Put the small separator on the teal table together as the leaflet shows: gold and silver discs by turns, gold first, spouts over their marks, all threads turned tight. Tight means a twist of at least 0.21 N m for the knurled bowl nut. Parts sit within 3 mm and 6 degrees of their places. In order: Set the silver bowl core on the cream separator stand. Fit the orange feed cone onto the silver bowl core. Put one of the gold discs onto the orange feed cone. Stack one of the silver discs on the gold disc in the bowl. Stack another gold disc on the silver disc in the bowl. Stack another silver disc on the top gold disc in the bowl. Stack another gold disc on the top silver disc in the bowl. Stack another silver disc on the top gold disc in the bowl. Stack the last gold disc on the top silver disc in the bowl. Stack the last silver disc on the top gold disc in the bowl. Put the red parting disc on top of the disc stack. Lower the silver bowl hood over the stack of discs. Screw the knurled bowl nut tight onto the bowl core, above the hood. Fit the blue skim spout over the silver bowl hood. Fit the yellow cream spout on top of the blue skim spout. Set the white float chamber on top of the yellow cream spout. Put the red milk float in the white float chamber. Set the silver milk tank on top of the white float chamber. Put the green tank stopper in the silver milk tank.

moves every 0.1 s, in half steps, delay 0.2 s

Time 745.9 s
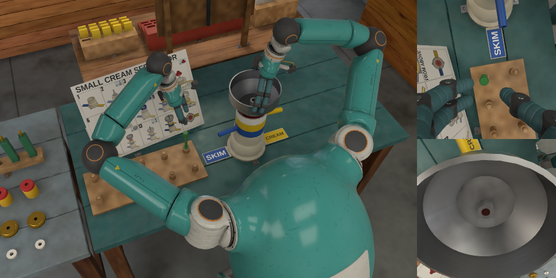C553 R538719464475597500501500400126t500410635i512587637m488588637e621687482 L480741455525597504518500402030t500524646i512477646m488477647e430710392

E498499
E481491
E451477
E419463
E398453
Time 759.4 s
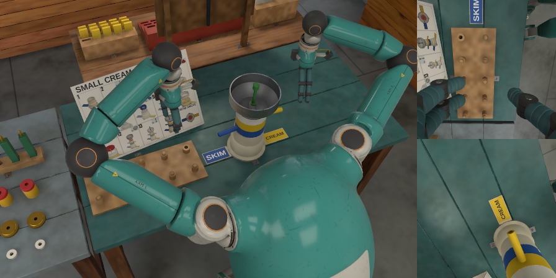C553 R579732488500600500501500400126t500401628i512598631m488597632e648695472 L475714428500600500536500407049t500534646i512467647m488467647e432683374

hold
hold
hold
hold
hold
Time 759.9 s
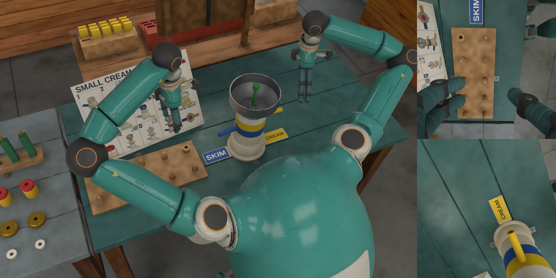C553 R579732488500600500501500400126t500401628i512598631m488597632e648695472 L475714428500600500536500407049t500534646i512467647m488467647e432683374

done
